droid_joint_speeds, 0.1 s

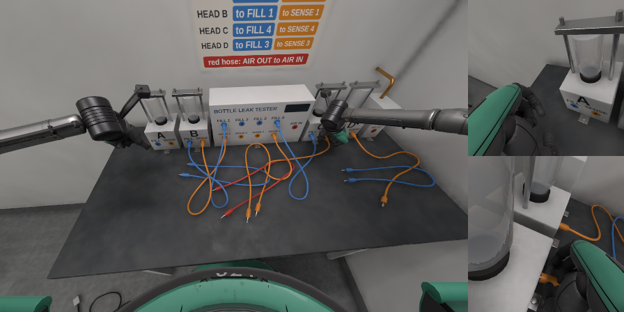R joints 96 49 -121 83 -124 68 -38, 585 -374 873, 32 11 -94, 8 -99 -9, 0, tips 13 36 104, 18 57 108, 7 45 62, -10 43 56, -22 42 51. L joints 86 74 -92 128 42 -84 119, 460 292 979, 22 -16 -96, -58 -82 0, 14, tips 17 -27 107, 17 -67 108, 6 -44 74, -10 -40 66, -21 -39 59. Torso joints 301. Base. Head 0 47. Camera 106 0 1351, 63 0 -78, 0 -100 0

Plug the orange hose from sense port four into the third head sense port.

[0.03, 0.14, -0.03, 0.20, -0.09, 0.02, 0.08, 1.00, 0.000, 0.000, 0.000, 0.000, 0.000, 0.000, 0.000, 0.000, 0.000, 0.000, 0.000, 0.000, 0.000, 0.000, 0.000, 0.00, 0.02, 0.00, 0.03, -0.01, -0.01, 0.01, 0.86, 0.000, 0.000, 0.000, 0.000, 0.000, 0.000, 0.000, 0.000, 0.000, 0.000, 0.000, 0.000, 0.000, 0.000, 0.000, 0.000, 0.000, 0.000, 0.00, 0.00, 0.00]
